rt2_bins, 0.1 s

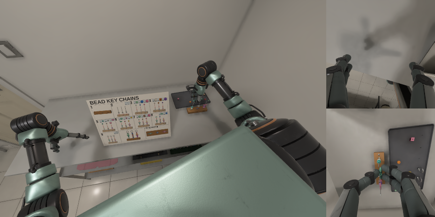R 447 -432 927, 0 0 -100, 96 -29 0, 2, tips 0 -10 145, 12 9 147, -12 9 147. L 522 340 876, 0 0 -100, 0 -100 0, 126, tips 0 75 145, 12 -74 147, -12 -74 147. Base. Camera 119 -33 1486, 52 -26 -81, -44 -90 0

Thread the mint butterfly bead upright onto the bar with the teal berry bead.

0 128 128 128 128 128 128 255 128 128 128 128 127 128 128 128 128 128 128 128 128 128 128 0 128 128 128 128 128 128 128 128 128 128 128 128
